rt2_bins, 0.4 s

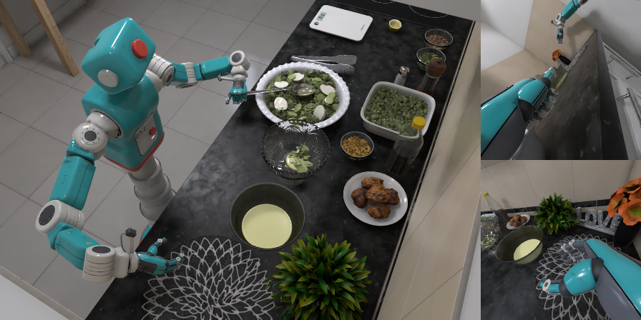R 385 -284 1101, 0 86 -50, 97 -13 -23, 41, tips 10 6 82, 14 56 82, 3 56 82, -8 56 81, -18 58 72. L 237 268 953, 24 -49 -84, -37 75 -55, 0, tips 36 -66 51, 15 -31 37, 3 -30 35, -8 -28 32, -20 -28 31. Camera 719 -502 1936, -31 49 -82, 88 48 -4

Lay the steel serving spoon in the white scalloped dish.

0 128 128 128 128 128 128 89 128 128 128 128 128 128 128 128 128 128 128 128 128 128 128 129 128 121 128 127 129 255 128 128 128 128 128 128 128 128 128 128 128 128 128 128 128
